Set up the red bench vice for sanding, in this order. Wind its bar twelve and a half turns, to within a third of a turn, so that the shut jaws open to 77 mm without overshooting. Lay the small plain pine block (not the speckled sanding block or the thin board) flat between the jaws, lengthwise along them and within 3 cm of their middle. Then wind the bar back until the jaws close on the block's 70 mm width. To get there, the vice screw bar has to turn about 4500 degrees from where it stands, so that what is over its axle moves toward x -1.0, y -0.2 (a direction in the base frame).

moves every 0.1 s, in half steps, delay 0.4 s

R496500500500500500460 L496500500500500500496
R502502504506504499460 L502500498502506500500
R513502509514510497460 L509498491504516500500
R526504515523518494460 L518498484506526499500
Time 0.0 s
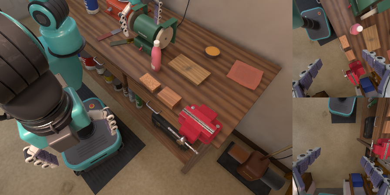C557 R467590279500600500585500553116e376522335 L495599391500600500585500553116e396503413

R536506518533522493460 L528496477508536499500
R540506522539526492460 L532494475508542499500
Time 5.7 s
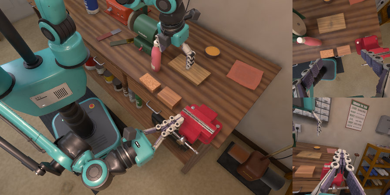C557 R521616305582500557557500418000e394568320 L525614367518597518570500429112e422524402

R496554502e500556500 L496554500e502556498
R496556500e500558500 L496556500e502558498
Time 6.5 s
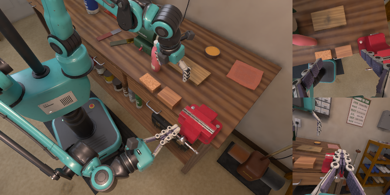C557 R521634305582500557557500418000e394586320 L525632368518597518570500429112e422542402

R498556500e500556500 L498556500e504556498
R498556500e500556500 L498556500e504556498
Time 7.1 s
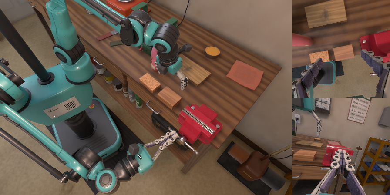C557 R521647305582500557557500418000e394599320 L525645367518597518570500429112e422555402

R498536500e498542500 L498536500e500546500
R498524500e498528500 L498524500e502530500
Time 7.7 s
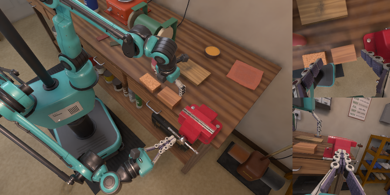C557 R521659305582500557557500418000e393612320 L525657368518597518570500429112e422568403

R511498511 L500530498
R522494522 L501560494
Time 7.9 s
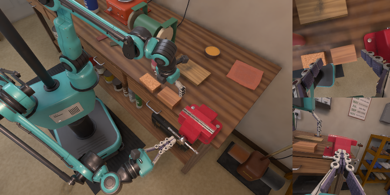C557 R521660305582500557557500418000e393613321 L525658368518597518570500429112e422570403

R531494533 L503584494
R530498537 L501590494
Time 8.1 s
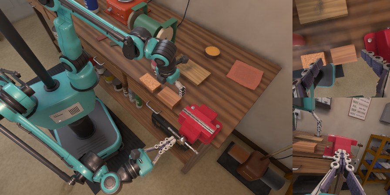C557 R521660305582500557557500418000e393613321 L525658368518597518570500429112e422570403

R522504540 L500584496
R514510541 L498572498
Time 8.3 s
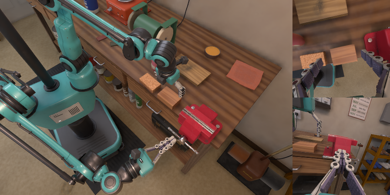C557 R522660306582500557557500418000e393613321 L525660367518597518570500429112e422570402

R498524538 L496548500
R484540538 L496526500500500500460
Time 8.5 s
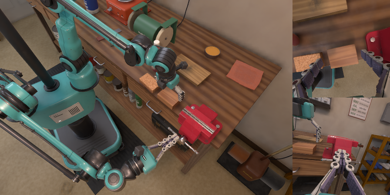C557 R525660308582500557557500418000e394614322 L526667367519597518570500429112e425571401

R477570526 L496508502500500500460
R483596514 L498502500500500500460
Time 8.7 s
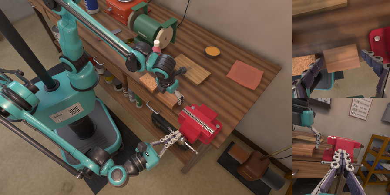C557 R527660311582500557557500418000e395614323 L526674366519597518570500429112e428572399

R509612487 L498502500500500500460
R538618458 L500502500500500500490
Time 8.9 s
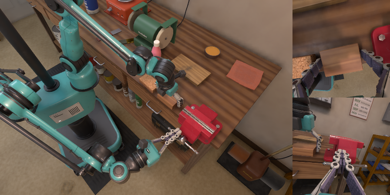C557 R527662315582500557557500418000e396614324 L526678366519597518570500429112e430572398

R569586427 L500502500500500500490
R585534407 L500498500500500500490
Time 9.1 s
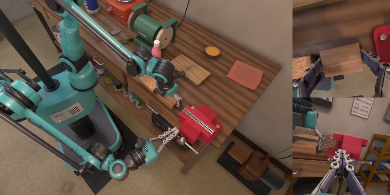C557 R525667317582500557557500418000e397614325 L526678366519597518570500429100e430572398

R579468410 L498470500
R561416427 L500436500
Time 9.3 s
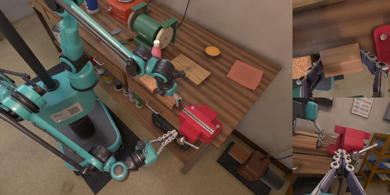C557 R526675316582499557557499418000e399619324 L526678367519597518570500429099e431573398

R521380468 L496398500
R479370508 L494372501
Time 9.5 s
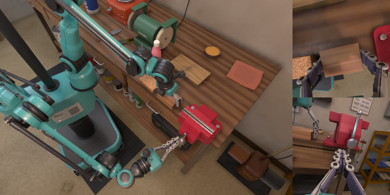C557 R532682311581499558558500419000e402630321 L526678367519597518570500429099e430573398

R443394548 L495358494
R414430579 L498358482
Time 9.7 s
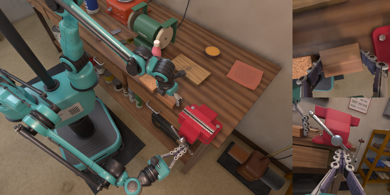C557 R539680303581500558558500419000e404641319 L526676366518597518570500429099e430572398

R405500592 L507384449
R412558587 L515418414
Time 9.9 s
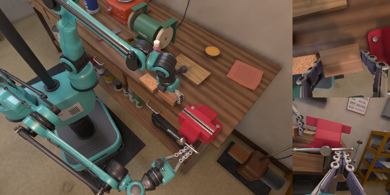C557 R541671301581501558558499419000e403641318 L526668366518597518570500429099e427571400

R442602560 L522454383
R480628522 L527480367
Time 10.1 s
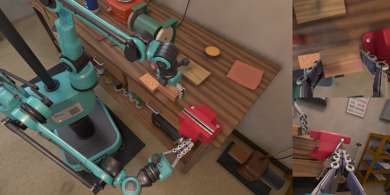C557 R537662304582501557557500418000e401629319 L526656366518597518570500429099e423570402

R529618469 L530496356500500500500
R564600433 L532504356
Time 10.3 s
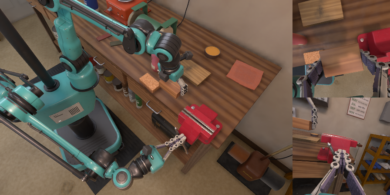C557 R530662309583500556556500417000e397618322 L527647361518597518570500429099e422570402

R584538411 L525506373
R583480409 L518504398
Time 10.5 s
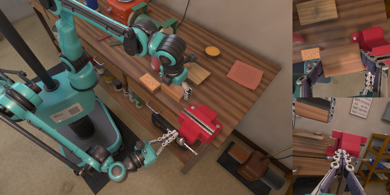C557 R525669315583499556556500417000e397616324 L529643352518597518570500429099e426571398

R561422430 L511504435
R528384461
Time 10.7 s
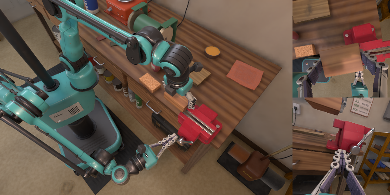C557 R527679313582499557557499418000e400623322 L531643341518597519571500429099e432574393

R481376508
R444388546
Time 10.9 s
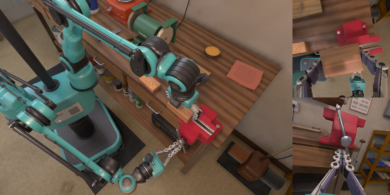C557 R534682306581499558558499419000e402635319 L534643331518597519571501429099e437578386

R415432577 L494496501
R403492592
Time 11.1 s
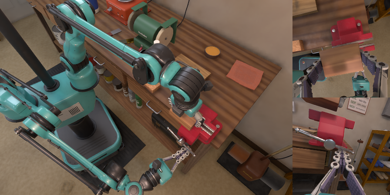C557 R540676300581500558558500419000e403642317 L535644325518597519571501429099e440581382

R416554585
R436600567
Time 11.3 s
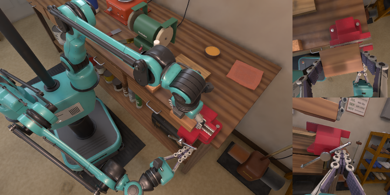C557 R539666300582501558558500418000e402636318 L536644324518597519571501429099e441581381

R478624524 L496500502
R524626475
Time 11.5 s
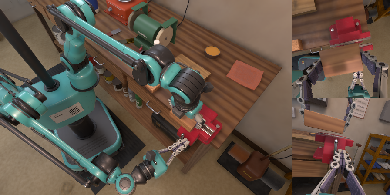C557 R532661305583501556556500417000e399622320 L535643324518597519570500429099e441581381

R562600435
R584550411
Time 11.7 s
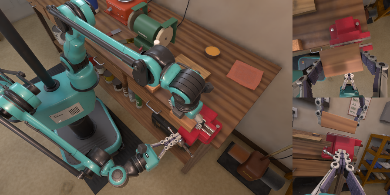C557 R526665312583500556556500417000e396615323 L535643324518597519571500429099e441581381

R581482409 L498498500
R567430423
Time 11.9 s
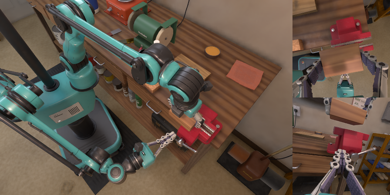C557 R524673314582498557557499418000e398618323 L535643325518597518571500429099e441581381

R528390459
R488374501
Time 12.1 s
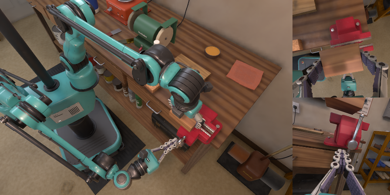C557 R529681309582499558558500418000e401628320 L535644324518597518571500429099e441581381

R448392543
R417422575
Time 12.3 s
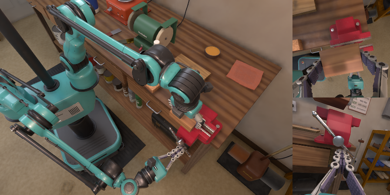C557 R536680302582500558558500418000e403639318 L535644324518597518571500429099e441581381

R405490592 L494498503
R411548591
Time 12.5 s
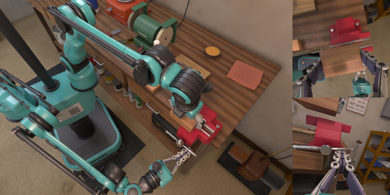C557 R539672299581501558558500419000e402641317 L535644324518597519571500429099e441581381

R438596567
R471626533
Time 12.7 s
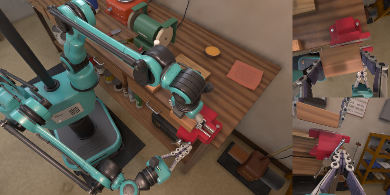C557 R535663301582501557557500418000e400630318 L535643324518597519571500429099e441581381

R520622478 L498500498
R556608440
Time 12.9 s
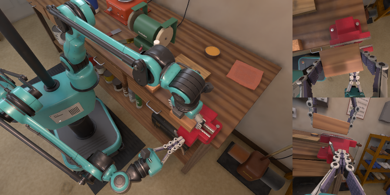C557 R528662307583500556556500417000e397618321 L535643324518597519570500429099e441581381

R582552413 L500502496
R585492407 L498500500
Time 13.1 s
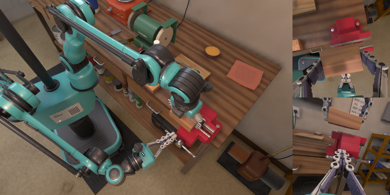C557 R523668313583499556556500417000e396615323 L535643324518597518571500429099e441581381

R567434423
R535390452
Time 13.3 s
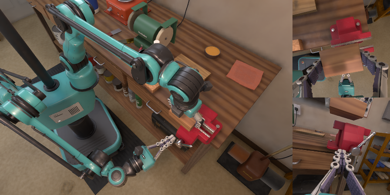C557 R525678311582499557557499418000e399622321 L535643324518597518571500429099e441581381

R488376501
R452386539
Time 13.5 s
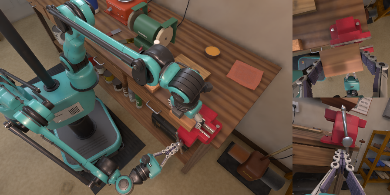C557 R531681305581499558558499419000e401633318 L535643324518597518571500429099e441581381

R421424572 L494496503
R405480592
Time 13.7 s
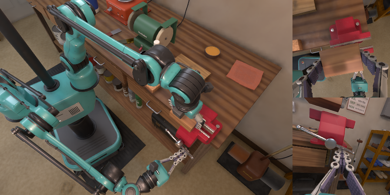C557 R537676298581500558558500419000e402641316 L535644324518597518570500429099e441581381

R413538589
R427576576
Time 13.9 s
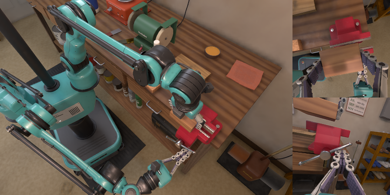C557 R537667298582501558558500418000e401636317 L535644324518597519571500429099e441581381

R455590551 L496498502
R482586518
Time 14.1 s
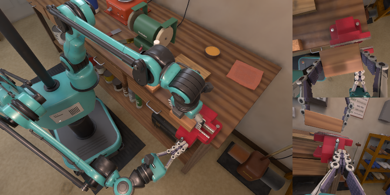C557 R531661303583501556556500417000e398623319 L535643324518597519570500429099e441581381

R494564505
hold
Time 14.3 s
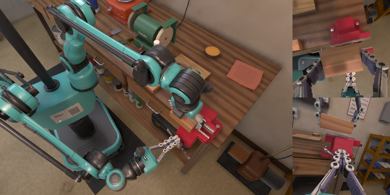C557 R524664309583500556556500417000e395615322 L535643324518597519571500429099e441581381

L496498500
R496506500
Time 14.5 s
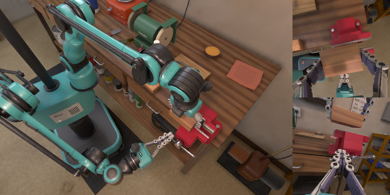C557 R521670313583499556556500417000e396615323 L535643325518597518571500429099e441581381

hold
hold
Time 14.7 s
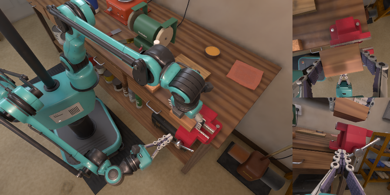C557 R521676313582499557557500418000e397618322 L535644324518597518571500429099e441581381

hold
R498500500
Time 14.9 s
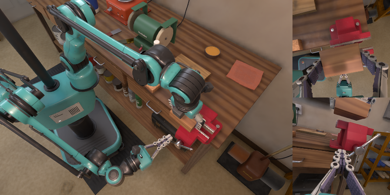C557 R521676313582500557557500418000e397619321 L535643324518597518571500429099e441581381

hold
R502510496
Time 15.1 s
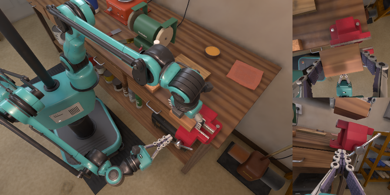C557 R521677313582500557557500418000e398619321 L535643324518597518571500429099e441581381

R511526487
R529540467
R550548443
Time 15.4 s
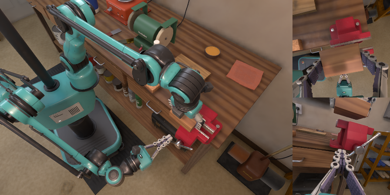C557 R521677313582500557557500418000e398620321 L535643324518597518571500429099e441581381

R571528424
R581492411
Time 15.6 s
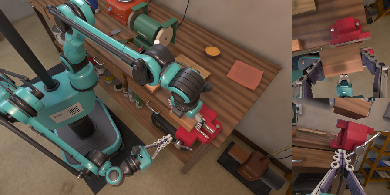C557 R521677313582500557557500418000e398620321 L535643324518597518571500429099e441581381

R574446420
R552400438
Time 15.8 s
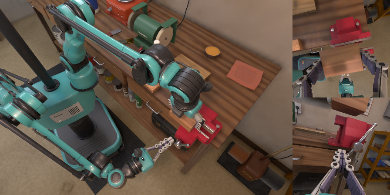C557 R523680311582500558558500418000e399623320 L535643324518597518571500429099e441581381

R510378479
R468376523
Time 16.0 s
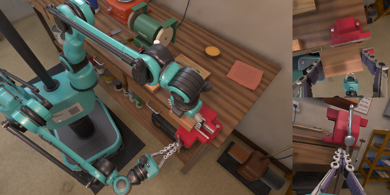C557 R529682305581500559559500419000e401632318 L535643324518597518571500429099e441581381

R433402557
R408450586
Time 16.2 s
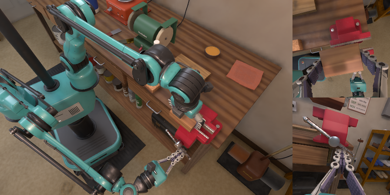C557 R535678298581500558559500419000e402640316 L535644324518597518571500429099e441581381

R407516592
R420572583 L498500502
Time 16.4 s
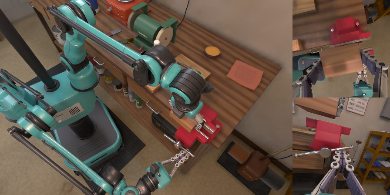C557 R536670297581501558558499419000e401638316 L535644324518597519571500429099e441581381

R449608555
R493628509
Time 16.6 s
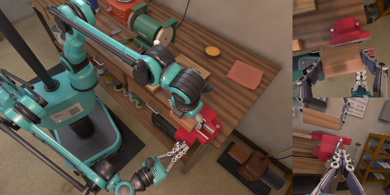C557 R531662300582500557557500418000e398626318 L535643324518597519571500429099e441581381

R536616462 L500502498
R571586425
